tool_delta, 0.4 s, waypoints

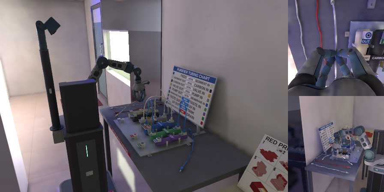R -43 614 1734, 9 99 4, -34 7 -94, 3, tips 0 -12 157, 13 0 157, 0 11 156, -14 0 157. Base. Camera 728, -1 32 95, 100 2 0

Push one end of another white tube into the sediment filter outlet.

R488511563500500500497t500518489i470500481m500473482r528500483
